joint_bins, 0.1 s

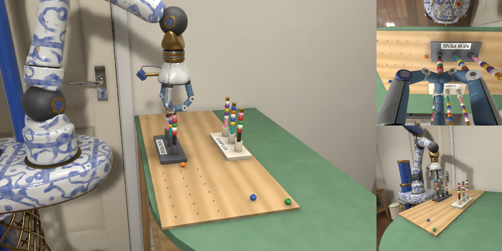R joints -55 13 -74 112 14 65 -85, 420 -72 158, 0 0 -100, 49 87 0, 0, tips 0 -7 128, 6 4 128, -6 3 128. Torso joints 488. Base. Camera 275 -876 446, 21 90 -37, 97 -22 1

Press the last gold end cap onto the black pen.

123 124 125 125 123 132 132 0 128 122 131 135 132 132 121 132 132 128 128 128 128
